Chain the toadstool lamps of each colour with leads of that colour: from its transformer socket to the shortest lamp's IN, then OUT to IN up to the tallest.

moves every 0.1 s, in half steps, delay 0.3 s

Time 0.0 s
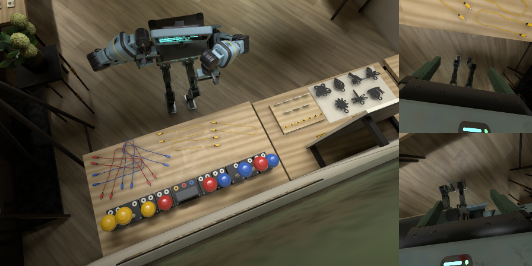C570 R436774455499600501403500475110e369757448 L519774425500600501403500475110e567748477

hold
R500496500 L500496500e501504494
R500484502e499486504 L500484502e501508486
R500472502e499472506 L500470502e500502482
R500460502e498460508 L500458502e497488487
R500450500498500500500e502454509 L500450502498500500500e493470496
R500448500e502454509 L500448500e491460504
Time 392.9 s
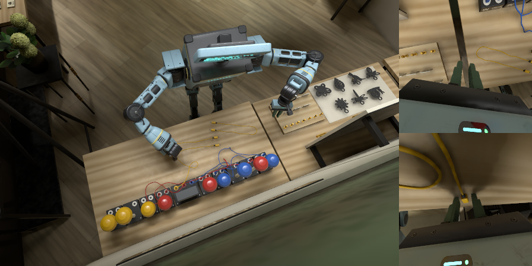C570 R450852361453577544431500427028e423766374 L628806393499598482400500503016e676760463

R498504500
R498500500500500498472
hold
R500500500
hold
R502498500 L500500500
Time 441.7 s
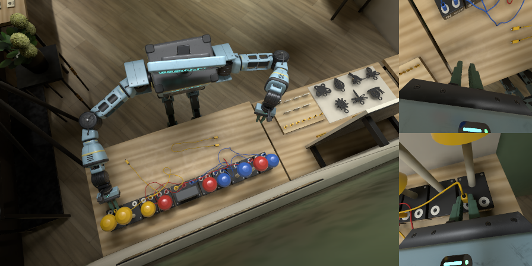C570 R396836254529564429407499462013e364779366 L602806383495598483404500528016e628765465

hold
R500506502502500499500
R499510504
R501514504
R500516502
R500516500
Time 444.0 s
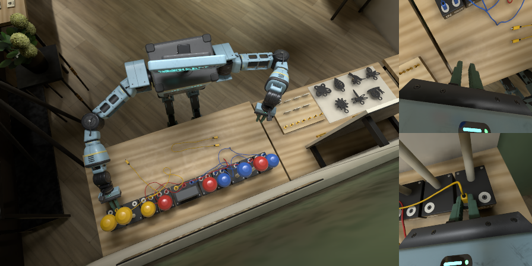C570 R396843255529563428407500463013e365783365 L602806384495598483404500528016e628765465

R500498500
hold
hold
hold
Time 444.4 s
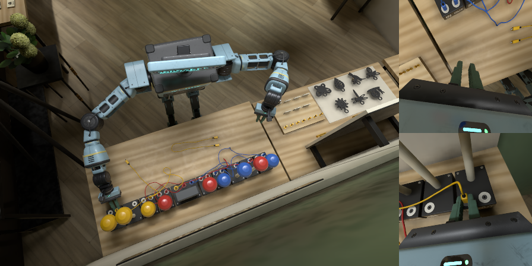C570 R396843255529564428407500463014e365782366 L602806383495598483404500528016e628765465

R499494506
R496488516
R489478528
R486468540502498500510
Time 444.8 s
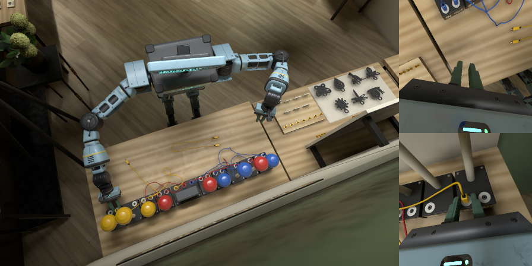C570 R396842255529564429407500463026e365781365 L602806383495598483404500528016e628765465

R486464548511496505500
R493468554522494510500
R502474558536492515500
R508484562543488519500
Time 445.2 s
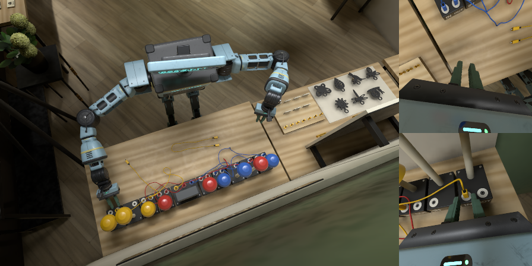C570 R394838260529565429407500462033e359778371 L602806383495598483404500528016e628765465

R516490563546488521500
R519496564546488523500
R524500563546486523500e524482467
R526502564545486525500
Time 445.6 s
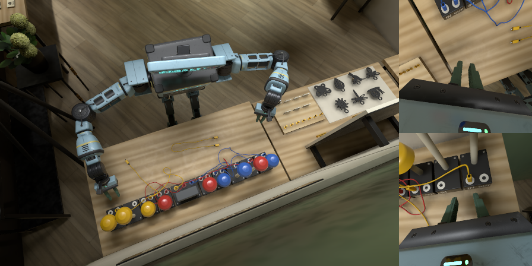C570 R394832273525582449410500457036e356773374 L602806383495598483404500528016e628765465

R528504562545488527500
R526508562545488527500
R526508562545488527500
R528508562544488529500
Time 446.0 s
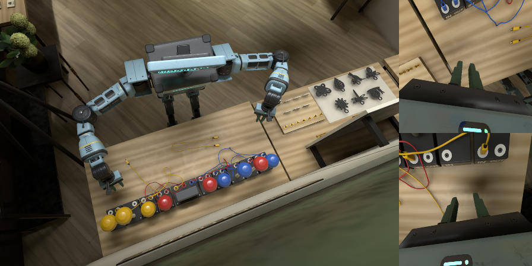C570 R398831287511597481414500448036e360769368 L602806383495598483404500528016e628765465

R526510562542488531500
R524514561540488530500e549500460
R515524557540488532500
R506530551538488532500
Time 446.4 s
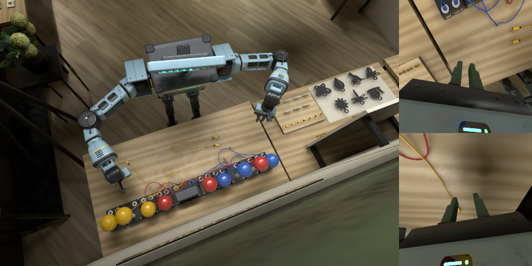C570 R404832301490599513419500441036e369769360 L601806383495598483404500528016e628765465

R499534539531490526500e546514472
R491534527524492520500e538506478
R492524515514496512500e521502491
R494516509
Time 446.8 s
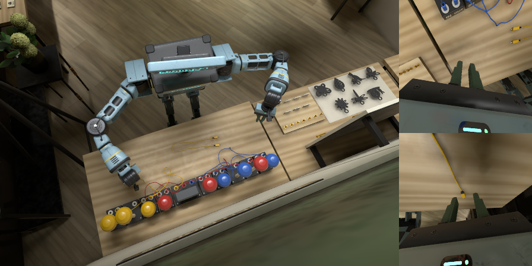C570 R407837313465585539425499434036e380771352 L602806383495598483404500528016e628765465

R495508503
R498504501
hold
hold
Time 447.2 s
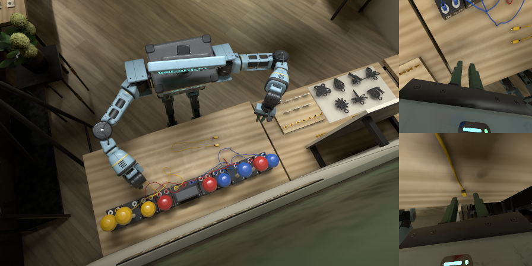C570 R405842317455577546428500431036e385772349 L602806383495598483404500528016e628765465

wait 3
R489506518500500500492
R477512534500502500500
R475518535
R480520530
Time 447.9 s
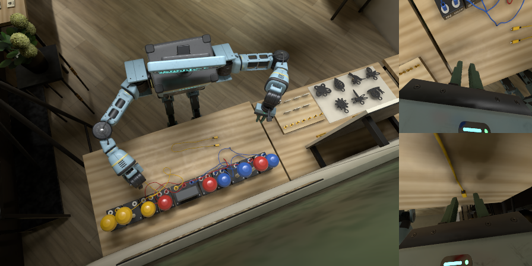C570 R405843318456577546428500431036e385772349 L602806383495598483404500528016e628765465

R484524523
R486526517
R489524512
R494518507500502500500
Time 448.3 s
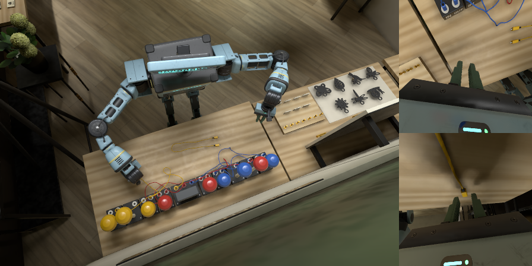C570 R400846325456577547427500432028e378773353 L601806383495598483404500528016e628765465

R497512503
R500508500
hold
hold
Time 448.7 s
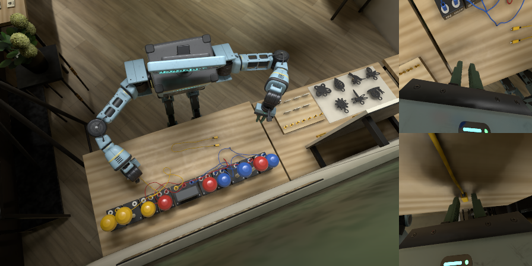C570 R398851328456577547427500432028e376775355 L601806383495598483404500528016e628765465

hold
R500504500
R500502500500500500472
R500500500
hold
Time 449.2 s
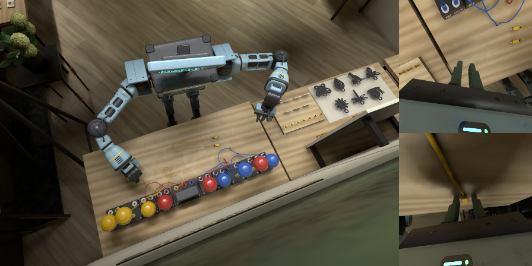C570 R398852328456576547426500432028e376775354 L602806383495598483404500528016e628765465

hold
hold
R500490498499500498500
R500476498495500495500
R503456495484504488500
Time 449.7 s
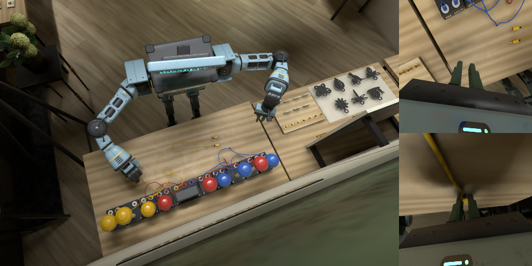C570 R398852328456576547426500432013e376775354 L602806383495598483404500528016e628765465

R509442490474508479500e449462539
R519442472468510472500
R529450456464512469500
R536462443460512468500
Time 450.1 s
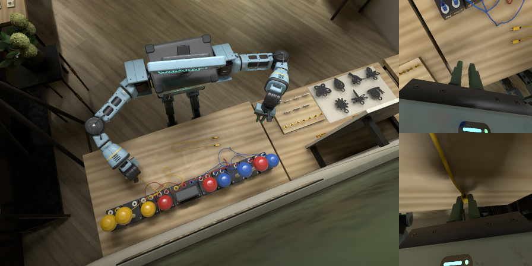C570 R398847327460581543426500433013e372773357 L602806383495598483404500528016e628765465

R540472436458512469500
R543480434458512471500
R543484434458510471500
R541488434456512471500
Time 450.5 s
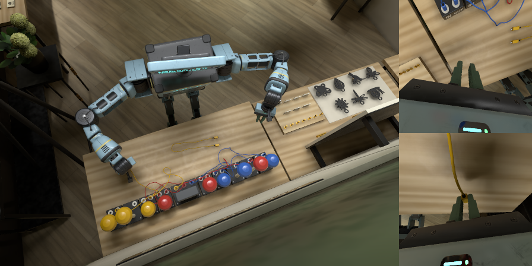C570 R404835318484596521420500440013e364767365 L602806383495598483404500528016e628765465

R541492434455512473500e488500514
R542494430455512475500
R542496430455512475500
R539502431452512476500
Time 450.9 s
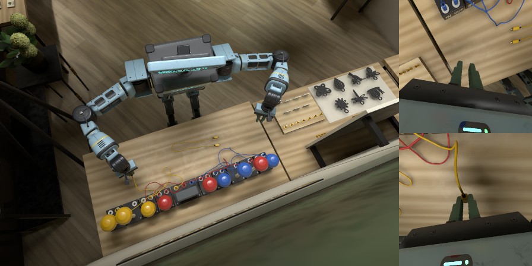C570 R414832303506599490415500447013e360768368 L602806383495598483404500528016e628765465

R535506430452512478500
R533514430456510479500
R530520433461508482500
R526522443472506487500
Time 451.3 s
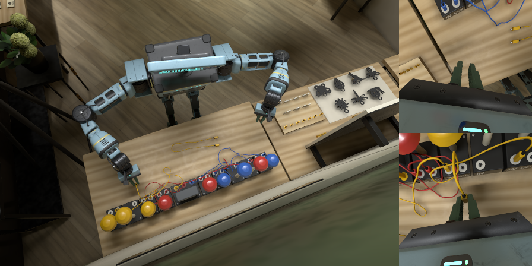C570 R423831288522587455410500456013e359770370 L602806383495598483404500528016e628765465

R521520456483504494500
R511516470492502498500e519512482
R506512483e513502487
R504504491e508498492
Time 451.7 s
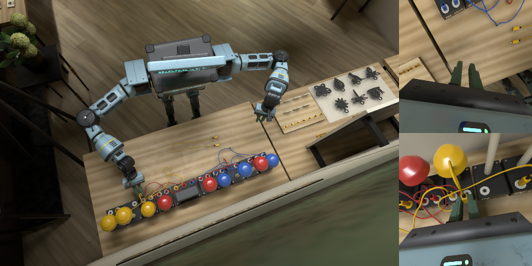C570 R430834274529567432408501461013e363776366 L602806383495598483404500528016e628765465

R501502496
hold
R500502500
hold
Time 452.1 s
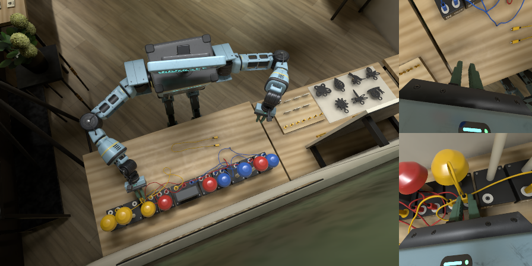C570 R432837269529565429407500462013e366777363 L601806383495598483404500528016e628765465

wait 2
R497504505
R493506513498502500500
R492508515
R495510513500500500500
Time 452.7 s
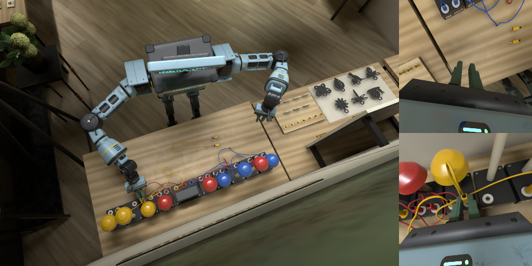C570 R432837269529565430407500462013e366777363 L602806383495598483404500528016e628765465

R500510502
R504508491
R508504483
R510502478
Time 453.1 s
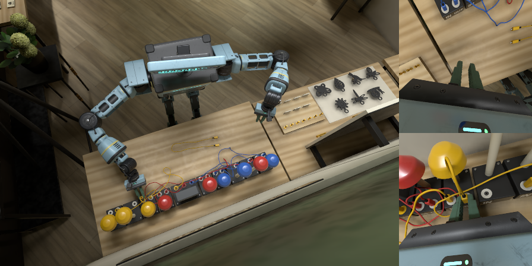C570 R430839272528564429407500463013e364778365 L601806383495598483404500528016e628765465

R508500475
R509500481
R503500497
R496498507
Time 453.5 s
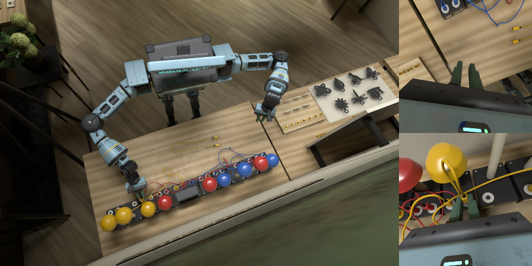C570 R432840268528565429407500463013e367779363 L602806383495598483404500528016e628765465

R495498511
R496500509
R499506504
R500510500
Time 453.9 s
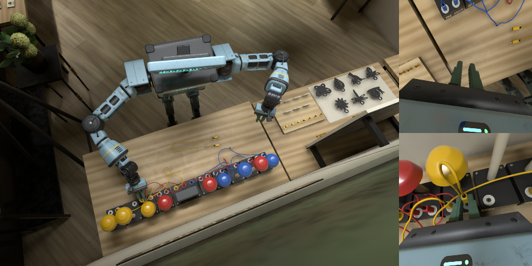C570 R432840267528564429407500463013e368779362 L602806383495598483404500528016e628765465

R500516500
R500520502502500500500
R500518502
hold
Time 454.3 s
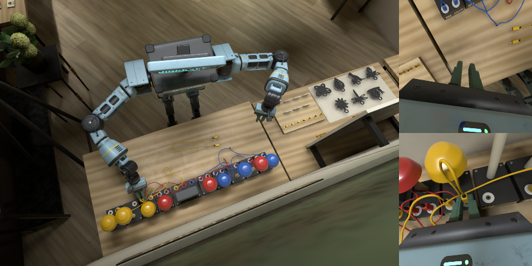C570 R432841268528564429407500463013e367779362 L601806383495598483404500528016e628765465

hold
R500526502
R500536502505500503500
R499540504
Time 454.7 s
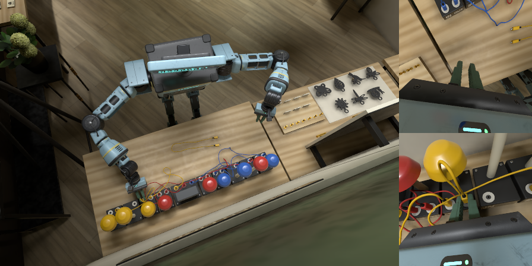C570 R432841268529564428407500463013e367780363 L602806384495598483404500528016e628765465

R497542503507500504500
R497542503
hold
hold
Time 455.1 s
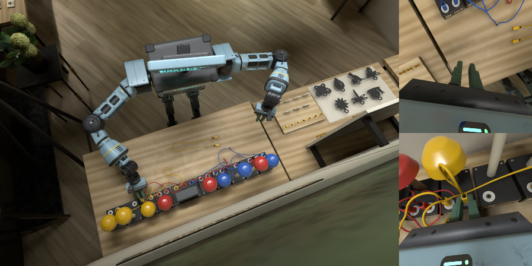C570 R432842268529563428407500463013e368781362 L602806384495598483404500528016e628765465

R499532504507500504500
R500522502506500501500e503494495
R500510502
R500500500501500502513
R500498500
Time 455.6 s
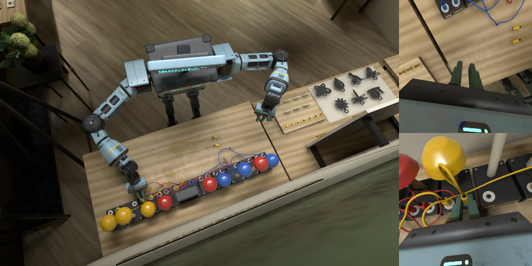C570 R432842268529563428407500463013e368781363 L602806384495598483404500528016e628765465

hold
hold
R500502502
R498494510
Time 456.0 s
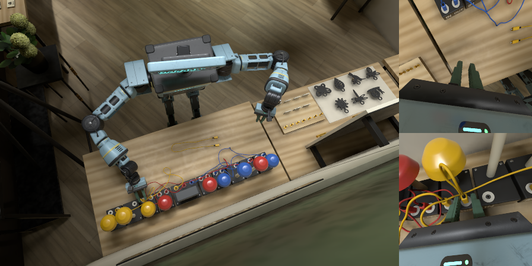C570 R431842268528564428407500463026e367780362 L601806383495598483404500528016e628765465

R492482523502500500510
R487466544504502501500
R486454565508508502500
R501458581517518504500
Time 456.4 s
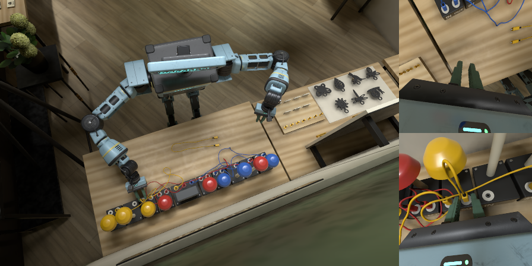C570 R431841270528564429407500463026e367779363 L602806383495598483404500528016e628765465

R522470590527526507500
R541484588533532508500e523482473
R556494585537534507500
R566498578538536505500
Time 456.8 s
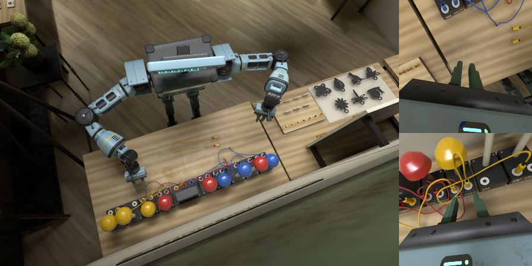C570 R430832285520572433404500472036e360775369 L601806383495598483404500528016e628765465

R575500572538536503500
R583502567539536499500
R586502562538534497500e584496442
R587502556536534494500e584498450
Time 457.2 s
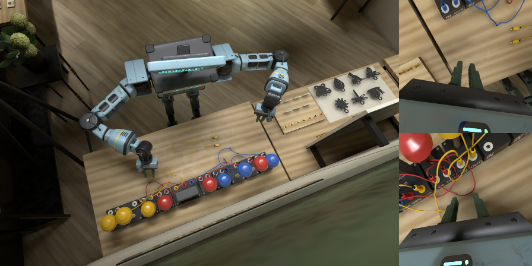C570 R442830303501588452400500498036e368773361 L601806383495598483404500528016e628765465

R588500552537534492500e584506459
R590502553536534488500e575512469
R589502550534534486500e567516477
R589500548533534483500e562520482
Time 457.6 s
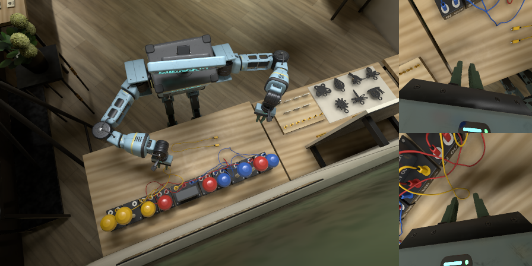C570 R461830317495598479403500525036e386773348 L602806383495598483404500528016e628765465

R591502549533534481500e555524486
R592504547532534479500
R592502547528536478500
R593502549526536476500
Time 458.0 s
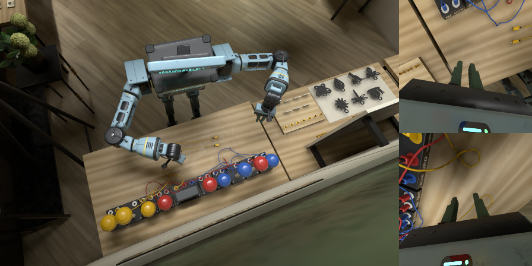C570 R481831328503600506413500549036e402776343 L602806383495598483404500528016e628765465

R593504549527534474500
R589508550524534471500e519540507
R586510552522534470500e512542509
R584518551520534470500e511552515
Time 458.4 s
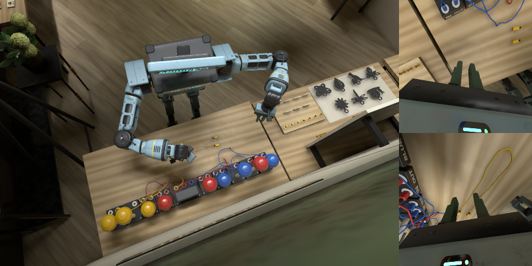C570 R502831339524594524430500571036e411783341 L602806383495598483404500528016e628765465

R581526548518534467500e506562520
R565534538514530468500
R545540525510526474500
R528534513506518483500
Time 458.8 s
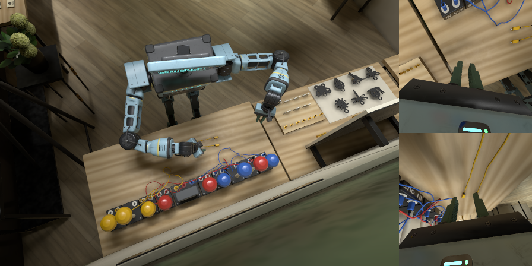C570 R521834351551581529451499587036e416793344 L602806383495598483404500528016e628765465

R515524506502508490500
R508514502
R502508500
hold
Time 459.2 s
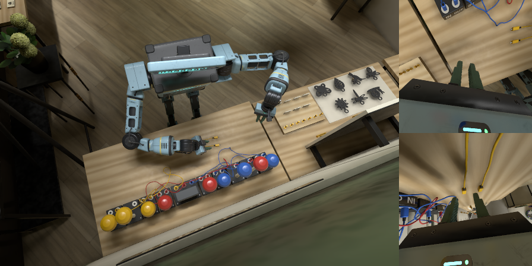C570 R530841356568569525466499594036e415805348 L601806383495598483404500528016e628765465

hold
R500500500500502500500
hold
R500500500500500500500
hold
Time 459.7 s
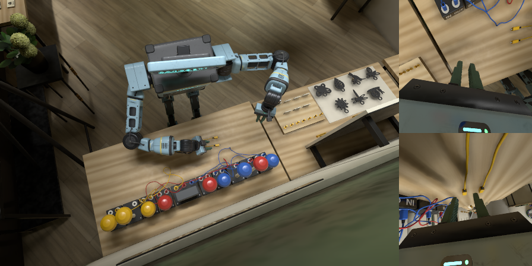C570 R531843356569568525466500594036e415807349 L602806383495598483404500528016e628765465

hold
R525506506500500500496
R549512510
R553516511
R543520508
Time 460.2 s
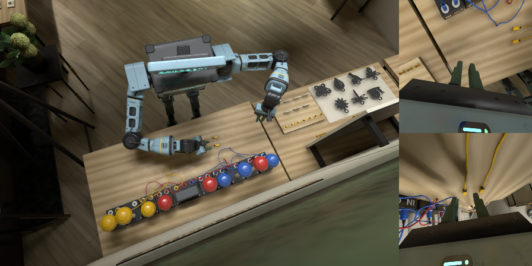C570 R531843356569568524467500594036e415807349 L601806383495598483404500528016e628765465

R531524507e532506506
R523526508e523506506
R515524506
R507520504
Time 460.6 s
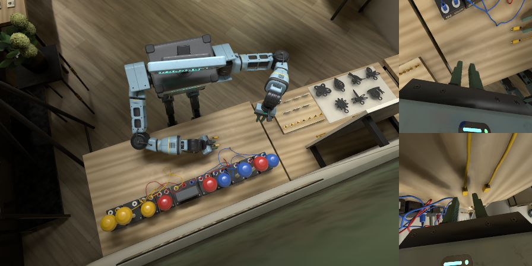C570 R542847358569568524467500594032e426809350 L602806383495598483404500528016e628765465

R502512500
R500508500
hold
hold
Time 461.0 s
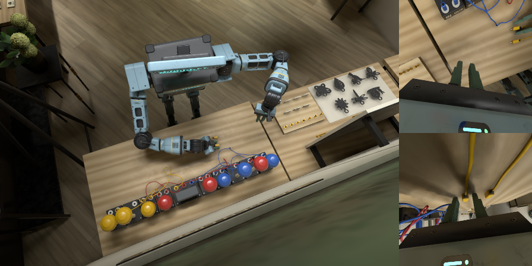C570 R545851359569568524467500594032e429811352 L602806383495598483404500528016e628765465

R500502500
R500500500500500502468
hold
hold
hold
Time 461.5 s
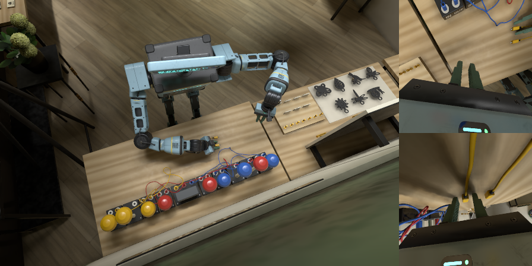C570 R545852359569568524467500594031e429811352 L602806383495598483404500528016e628765465

R500498500
R500482500498496501500
R497462497497492505500
R483434492494484515500
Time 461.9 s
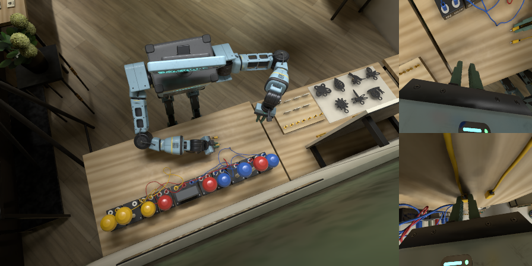C570 R545852359569569524467500594013e429811352 L602806383495598483404500528016e628765465

R463418481490476522500
R431428463487468528500e490418465
R403450450485466529500e470424470
R390468443483466527500e458438480
